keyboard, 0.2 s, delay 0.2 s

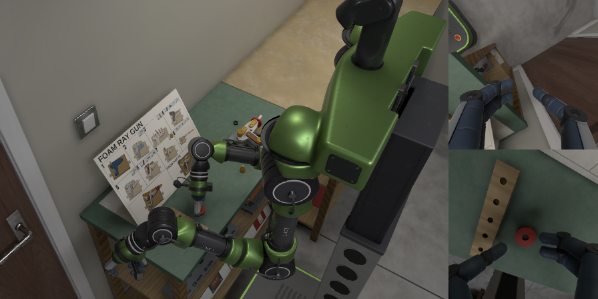R -49 1251 891, 0 100 0, 5 0 100, 45, tips 0 -32 130, 12 30 130, -12 31 130. L -249 1146 593, -25 97 3, -89 -22 -39, 30, tips 0 24 146, 12 -24 146, -12 -23 146. Base. Camera 1281, 2 73 68, 100 -3 0

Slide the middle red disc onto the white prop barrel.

R> d2 f12 w2 x1
